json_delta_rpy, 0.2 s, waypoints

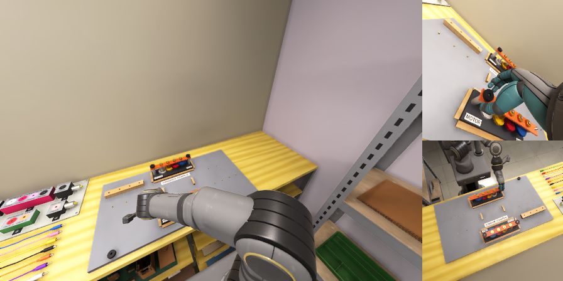R 405 170 95, 6 -1 -100, 98 -17 6, 35, tips 12 16 104, 20 63 105, 5 63 106. Base. Camera 20 122 624, 76 -35 -55, -42 -91 0

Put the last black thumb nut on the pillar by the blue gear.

{"arm": {"position": {"x": 0.0, "y": 0.0, "z": 15.0}, "thumb": {"thumb_x": 0.2, "thumb_y": -0.2, "thumb_z": 0.0}, "index": {"index_x": 0.5, "index_y": -0.2, "index_z": 0.0}, "middle": {"middle_x": 0.0, "middle_y": 0.3, "middle_z": 0.2}}}
